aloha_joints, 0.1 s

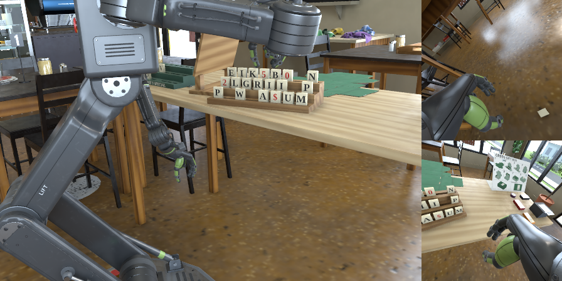R joints 76 31 -75 133 -136 98 -72, 404 -21 976, 6 33 -94, 99 -16 0, 30, tips 15 24 124, 23 69 125, 6 69 125, -10 40 66, -21 39 59. L joints 6 54 -81 80 -27 -48 138, 228 399 489, -1 0 -100, -83 -55 1, 52, tips 15 -13 124, 24 -80 125, 7 -80 125, -10 -40 66, -21 -39 59. Torso joints 393. Base. Camera -3 -1055 1127, 22 92 -32, 97 -24 -4
[0.098, 0.938, -1.418, 1.395, -0.469, -0.838, 2.413, 0.54, 0.015, -0.013, 0.124, 0.024, -0.080, 0.125, 0.007, -0.080, 0.125, -0.010, -0.040, 0.066, -0.021, -0.039, 0.059, 1.318, 0.532, -1.302, 2.322, -2.370, 1.711, -1.261, 0.31, 0.015, 0.024, 0.124, 0.023, 0.069, 0.125, 0.006, 0.069, 0.125, -0.010, 0.040, 0.066, -0.021, 0.039, 0.059, 0.393, 0.000, 0.000, 0.000]

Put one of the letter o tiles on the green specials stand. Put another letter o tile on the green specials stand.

[0.095, 0.939, -1.417, 1.393, -0.475, -0.835, 2.419, 0.54, 0.015, -0.013, 0.124, 0.024, -0.080, 0.125, 0.007, -0.080, 0.125, -0.010, -0.040, 0.066, -0.022, -0.039, 0.059, 1.320, 0.525, -1.304, 2.322, -2.371, 1.718, -1.257, 0.32, 0.015, 0.024, 0.124, 0.023, 0.069, 0.125, 0.006, 0.070, 0.126, -0.010, 0.040, 0.066, -0.021, 0.039, 0.059, 0.393, 0.009, -0.027, -0.057]
